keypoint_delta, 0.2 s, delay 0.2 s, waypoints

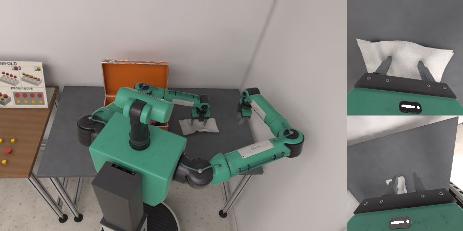R 482 1144 947, 0 100 1, 2 1 -100, 42. L 263 1315 1031, 0 100 0, 100 0 8, 74. Base. Camera 1329, 6 77 64, 100 -8 0

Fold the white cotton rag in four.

R500500499501500501501500501 L498504500510500501490500499 B500500500
